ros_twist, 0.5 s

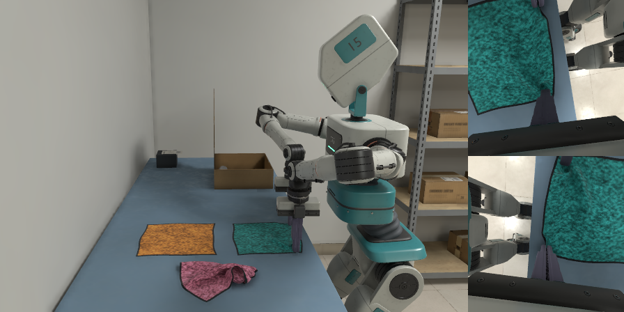R 280 -7 14, 1 6 -100, 100 -3 1, 2. L 299 201 14, 0 -5 -100, -100 3 0, 0. Base. Camera 527 1413 611, -2 -97 -24, -100 2 0

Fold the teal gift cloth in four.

right_twist: {linear: {x: 0.000, y: 0.000, z: 0.000}, angular: {x: 0.00, y: 0.00, z: 0.00}}
right_gripper: {position: 0.001}
left_twist: {linear: {x: 0.008, y: 0.002, z: 0.028}, angular: {x: 0.07, y: -0.01, z: 0.00}}
left_gripper: {position: 0.040}
cmd_vel: {linear: {x: 0.000, y: 0.000}, angular: {z: 0.000}}
